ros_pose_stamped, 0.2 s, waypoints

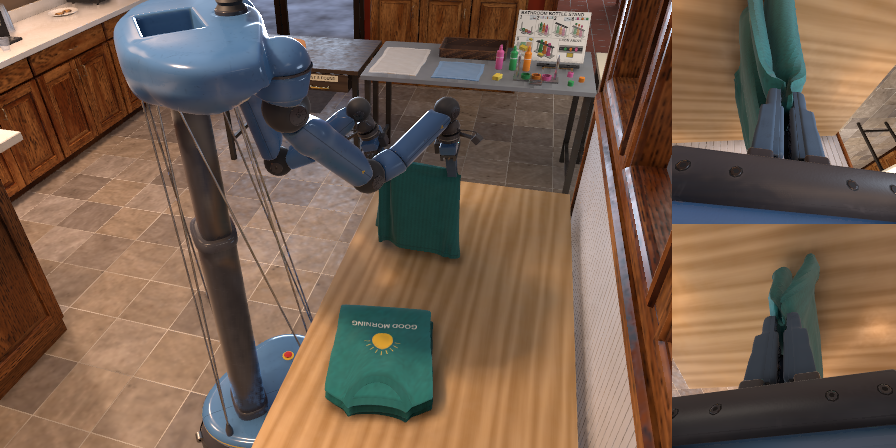R 641 -91 1122, 17 -1 -99, -64 -76 -10, 8. L 470 53 1123, 38 -3 -93, 61 76 22, 9. Base. Camera -250 -1379 2034, 29 76 -58, 92 -38 -4
right_pose: {position: {x: 0.6411, y: -0.0914, z: 1.1221}, orientation: {x: -0.935, y: 0.345, z: -0.081, w: 0.024}}
right_gripper: {position: 0.0081}
left_pose: {position: {x: 0.4700, y: 0.0533, z: 1.1228}, orientation: {x: 0.342, y: 0.920, z: 0.052, w: 0.186}}
left_gripper: {position: 0.0087}
base: {forward: 0.0000, left: 0.0000, turn_left: 0.000}

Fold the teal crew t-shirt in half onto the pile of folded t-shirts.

right_pose: {position: {x: 0.6413, y: -0.0923, z: 1.1317}, orientation: {x: -0.932, y: 0.348, z: -0.096, w: 0.025}}
right_gripper: {position: 0.0069}
left_pose: {position: {x: 0.4720, y: 0.0540, z: 1.1324}, orientation: {x: 0.346, y: 0.916, z: 0.056, w: 0.192}}
left_gripper: {position: 0.0073}
